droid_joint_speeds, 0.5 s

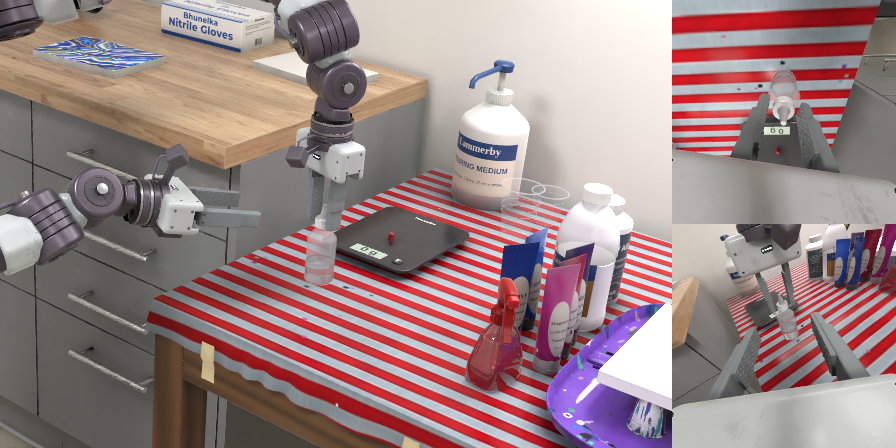R joints 39 0 -68 99 -6 -34 -142, 477 301 886, 45 87 -17, 89 -46 0, 66. L joints 116 48 -135 82 -67 20 -164, 532 424 843, 0 0 -100, -96 27 0, 36. Torso joints 620. Camera 1394 -843 1507, -51 77 -40, 81 58 9

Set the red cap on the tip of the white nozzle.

[0.00, 0.00, 0.00, 0.00, 0.00, 0.00, 0.00, 0.36, 0.17, 0.01, 0.03, 0.01, -0.18, 0.02, 0.17, 0.66, 0.000]
